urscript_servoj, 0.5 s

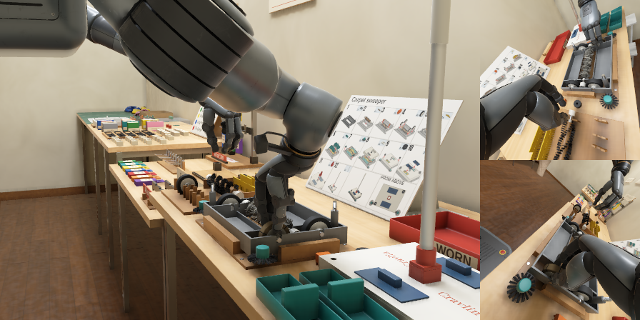R joints 22 52 -52 112 74 -55 -46, 424 -94 886, 0 0 -100, -4 100 0, 13, tips 17 32 124, 25 61 125, 6 61 125, -13 40 66. L joints 7 87 -39 128 69 -31 -2, 446 261 972, -1 0 -100, -68 73 1, 12, tips 17 -33 123, 25 -61 125, 6 -61 124, -13 -40 66. Torso joints 796. Base. Camera 82 -846 1130, 34 92 -16, 94 -35 0
servoj([0.3925, 0.9011, -0.9088, 1.9614, 1.2992, -0.9586, -0.8070]) # right
rq_move(222) # right
set_thumb([0.017, 0.032, 0.124]) # right
set_index([0.025, 0.061, 0.125]) # right
set_middle([0.006, 0.061, 0.125]) # right
set_ring([-0.013, 0.040, 0.066]) # right
servoj([0.1301, 1.5246, -0.6775, 2.2403, 1.1985, -0.5400, -0.0324]) # left
rq_move(223) # left
set_thumb([0.017, -0.033, 0.123]) # left
set_index([0.025, -0.061, 0.125]) # left
set_middle([0.006, -0.061, 0.124]) # left
set_ring([-0.013, -0.040, 0.066]) # left
set_torso([0.796])
set_base([0.000, 0.000, 0.0000])

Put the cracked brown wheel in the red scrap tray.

servoj([0.4023, 0.9352, -0.8802, 2.0226, 1.3156, -0.9886, -0.7668]) # right
rq_move(255) # right
set_thumb([0.019, 0.051, 0.117]) # right
set_index([0.024, 0.051, 0.121]) # right
set_middle([0.006, 0.053, 0.121]) # right
set_ring([-0.013, 0.040, 0.061]) # right
servoj([0.1296, 1.5247, -0.6774, 2.2408, 1.1971, -0.5397, -0.0314]) # left
set_thumb([0.017, -0.032, 0.123]) # left
set_index([0.025, -0.062, 0.125]) # left
set_middle([0.006, -0.061, 0.125]) # left
